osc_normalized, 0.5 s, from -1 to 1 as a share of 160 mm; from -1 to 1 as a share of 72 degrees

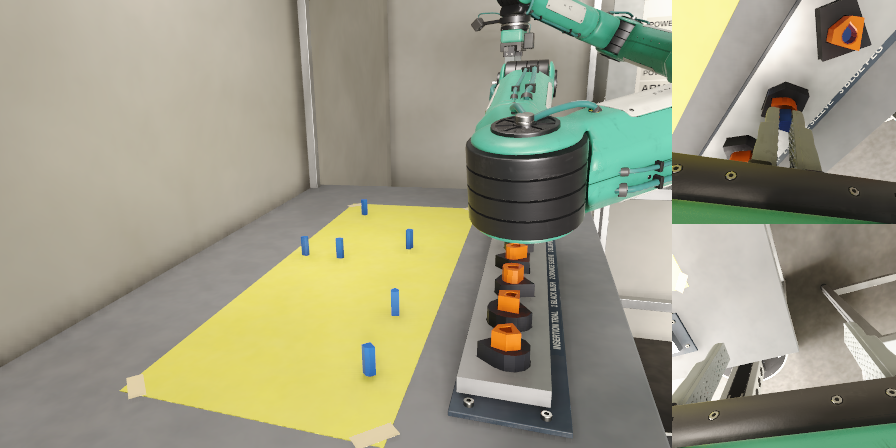R 480 -345 267, 0 0 -100, 0 -100 0, 110. L 395 166 78, 0 1 -100, -87 -50 -1, 10. Base. Camera 309 1012 326, 43 -86 -29, -90 -43 -5

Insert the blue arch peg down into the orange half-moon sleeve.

[0.000, 0.000, 0.000, 0.000, 0.000, 0.000, -1.00, -0.001, 0.000, 0.009, -0.002, 0.001, 0.004, 0.63, 0.000, 0.000, 0.000]
